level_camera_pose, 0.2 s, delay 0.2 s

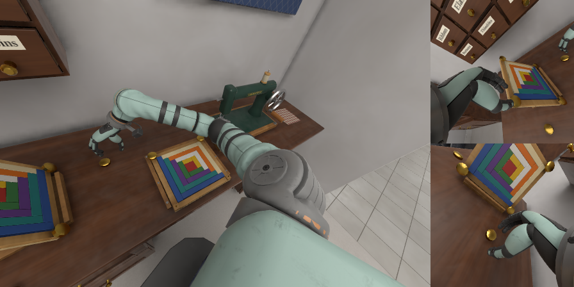R -284 454 305, -3 100 -2, -90 -4 -42, 45, tips 13 11 105, 21 69 106, 6 68 106. L -366 218 12, 0 100 0, 81 0 -59, 25, tips 12 -21 104, 20 -59 105, 5 -58 105. Base. Head -54 41. Camera 523, 14 75 65, 98 -18 0
R429613326497600498410496458045t500500500i500500500m500500500 L408554253500600500581500441025t500500500i500500500m500500500 B500500500 E500500

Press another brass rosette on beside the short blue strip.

R421621322496600497417495444045 L409554253500600500581500441025
